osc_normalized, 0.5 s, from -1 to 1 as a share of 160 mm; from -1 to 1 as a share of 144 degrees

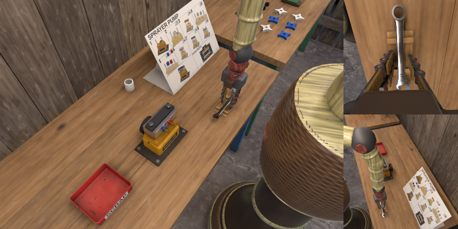R 333 -271 27, 0 0 -100, 94 -35 0, 31. Camera 354 503 902, 18 -58 -80, -96 -29 0

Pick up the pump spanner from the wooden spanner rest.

[0.002, -0.001, -0.001, 0.002, -0.001, 0.000, 1.00]
